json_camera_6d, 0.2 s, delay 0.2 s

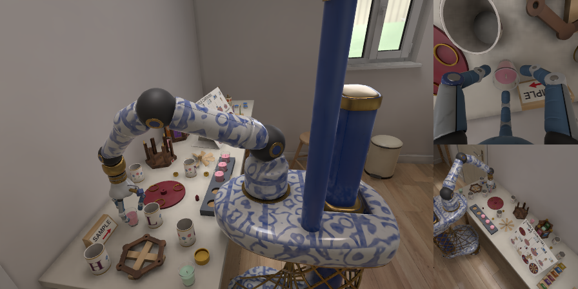R -331 256 901, 9 89 44, -83 32 -46, 59, tips 0 -38 146, 32 18 146, -33 19 146. Base. Camera 1491, -8 -89 -46
{"arm": {"position": [-0.331, 0.256, 0.901], "rotation": [0.552, 0.323, -0.769, -0.828, 0.316, -0.463], "gripper": 0.059, "thumb": [0.000, -0.038, 0.146], "index": [0.032, 0.018, 0.146], "middle": [-0.033, 0.019, 0.146]}, "base": [0.000, 0.000, 0.000]}

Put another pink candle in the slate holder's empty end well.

{"arm": {"position": [-0.331, 0.265, 0.905], "rotation": [0.553, 0.324, -0.768, -0.828, 0.314, -0.464], "gripper": 0.061, "thumb": [0.000, -0.038, 0.146], "index": [0.032, 0.019, 0.146], "middle": [-0.032, 0.019, 0.146]}, "base": [0.000, 0.000, 0.000]}
